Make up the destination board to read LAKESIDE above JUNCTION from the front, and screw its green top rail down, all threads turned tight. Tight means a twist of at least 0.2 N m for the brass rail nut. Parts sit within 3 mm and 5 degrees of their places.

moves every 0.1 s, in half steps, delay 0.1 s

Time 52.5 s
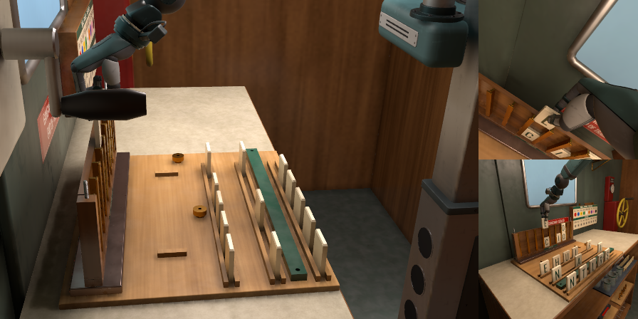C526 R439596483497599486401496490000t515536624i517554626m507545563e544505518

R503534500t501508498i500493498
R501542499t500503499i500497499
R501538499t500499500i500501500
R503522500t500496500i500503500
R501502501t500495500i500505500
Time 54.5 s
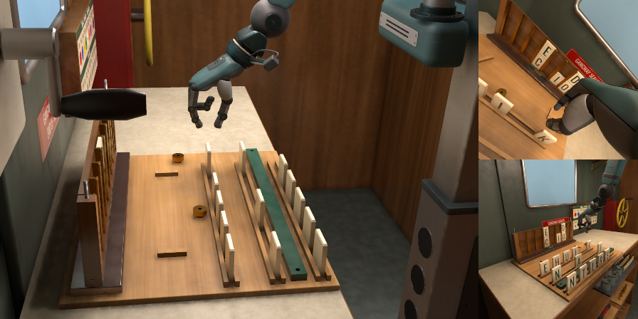C526 R490616525498600503401499487011t515528625i516565625m506544574e552482534

R574536562511498500500
R559530552508500500500
R541520536507500499500
R521510521
R510504510
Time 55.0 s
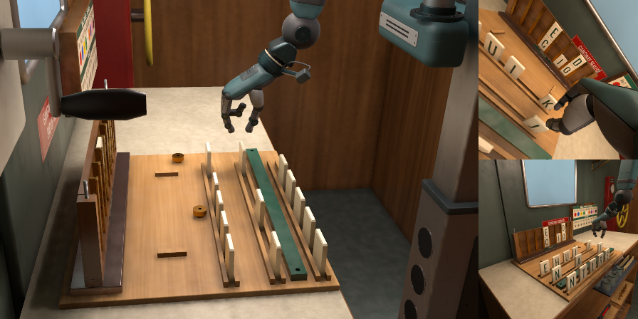C526 R503623536498599510401500485011t515528625i516565625m506544574e551484539

R504502504
hold
hold
hold
R499522501
R499546501t500506500i500496500
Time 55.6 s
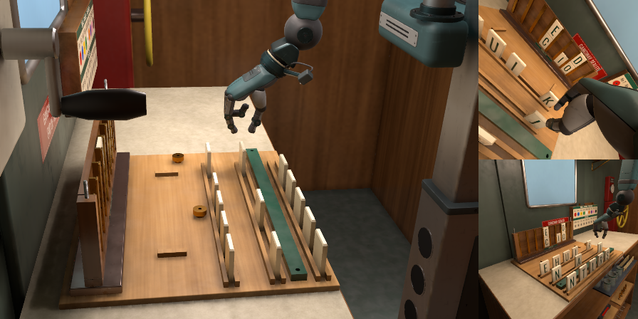C526 R504623537498599510401500485011t515528625i516565625m506544574e550484540

R499558501
R499552501t500506500i500496500
R501532501t500505500i500496500
Rt500505500i500496500
Rt500505500i500495500
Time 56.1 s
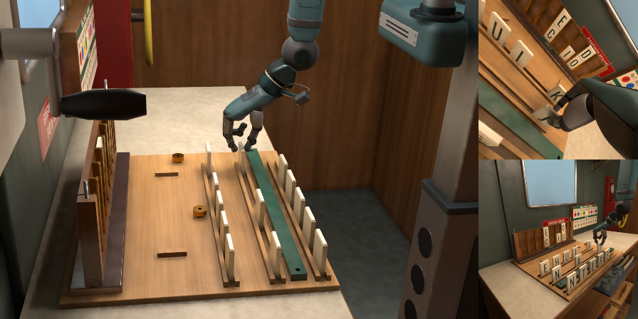C526 R503635537499599510401500486001t515536625i516560625m506544574e545495540

Rt500505500i501495500
Rt500502499i500499499
Rt500505498i501495498m500500499
R500496500t500509496i501492497m500500497
R500478500
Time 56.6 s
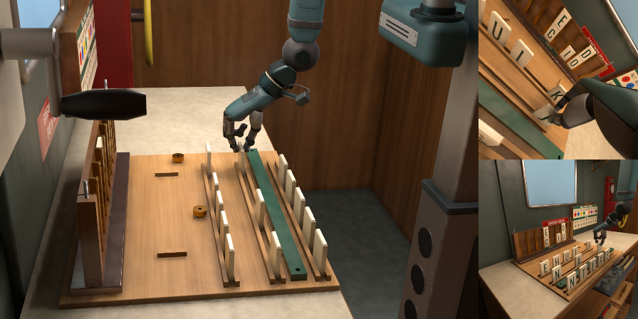C526 R503635537498599510401500486000t515538625i516558625m506544574e545495540

R500454500t501509497i501491497m500500497
R500426500m500500497
R501412499m500500497
R500424500m500500497
R500448500
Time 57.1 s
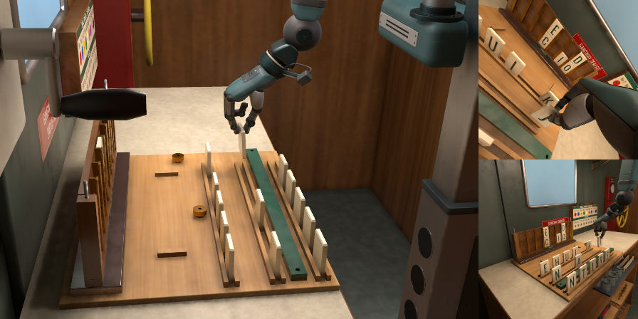C526 R503621537498599510401500486000t515539624i516557625m506544569e551483540

R500472500m500500497
R500486500
R500494500
R500496500m500500497
hold
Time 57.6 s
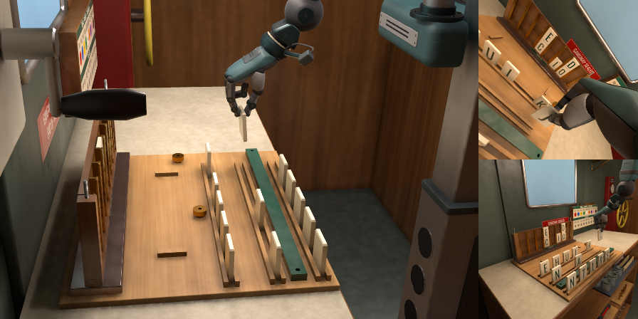C526 R503614537498599510401500486000t515539624i516557625m506544566e556476540

hold
hold
B498500500
B491500500
B481500500
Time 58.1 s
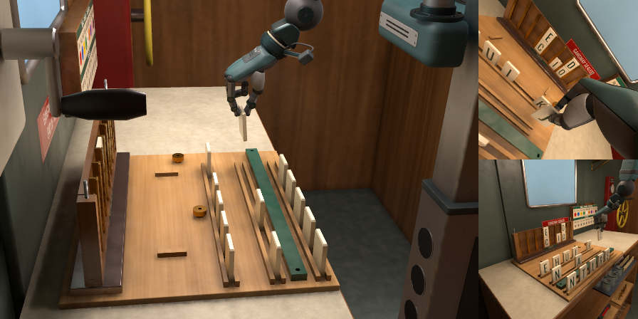C526 R503613537498599510401500486000t515539624i516557625m507544563e556476540

B470500500
B460500500
B451500500
B444500500
B438500500
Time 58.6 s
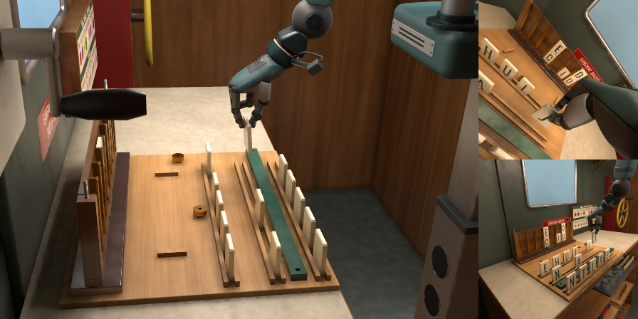C526 R506614518498599510401500486000t515539624i516557625m507544563e559476524

B433500500
B429500500
B428500500
B428500500
B430500500
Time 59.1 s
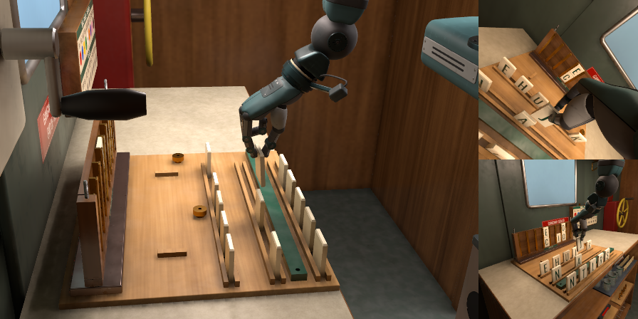C526 R511613483498599510401500486000t515539624i516557625m507544563e564476490

B433500500
B437500500
B443500500
B451500500
B460500500
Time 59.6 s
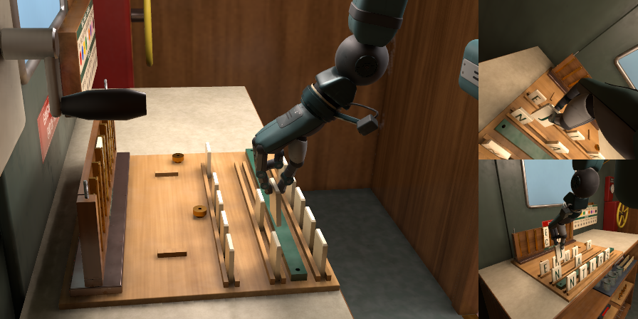C526 R517613449498599511401500486000t515539624i516557625m507544563e570476452

B470500500
B480500500
B491500500
hold
hold
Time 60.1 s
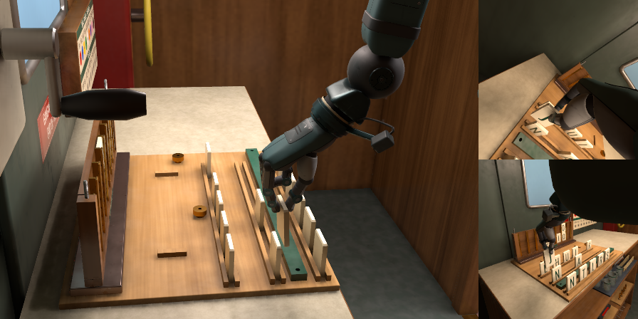C526 R518613439498599511401500486000t515539624i516557625m507544563e571476442

hold
hold
R480490500t502508497m500501499
R456480504499502501500
R431468506
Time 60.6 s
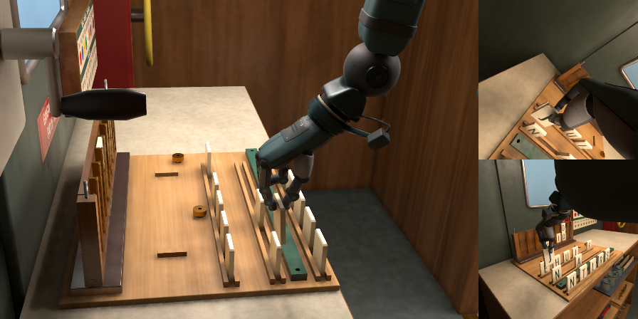C526 R514612440498599510401500486000t516539624i516557625m507545563e571476443

R414462506500502503500
R405456506499502504500
R402456506499502504500
R402456506499502504500
R402456506499502504500
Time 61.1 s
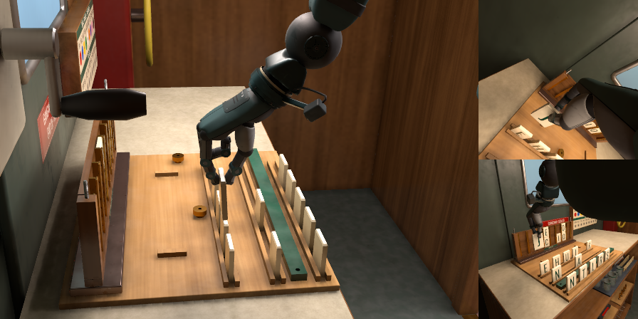C526 R490601442496599509401497488000t516539624i516557625m507545563e570477444

R404456508499502504500
R402456506500502506500
R402460506
R402462503500500506500
R402474500
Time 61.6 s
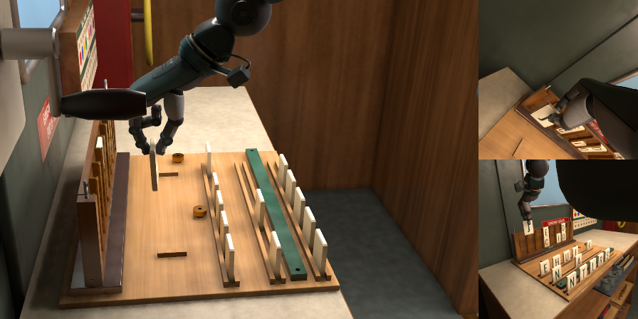C526 R467592443494599509401495489000t516539624i516557625m507545563e566482444

R404488496
R421498494
R443504494
R472510494
R492514497
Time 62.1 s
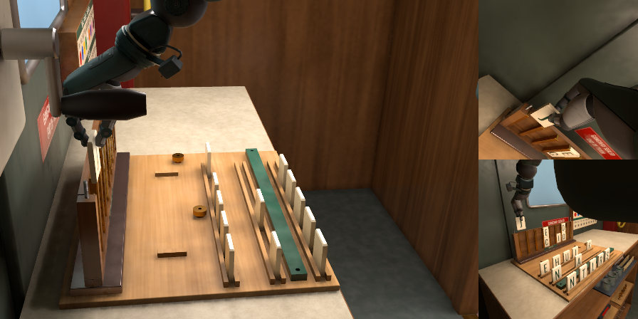C526 R447590442493599509401494489000t516539624i516557625m507545563e558498444

R500510500
R501508501
hold
R501502499
hold
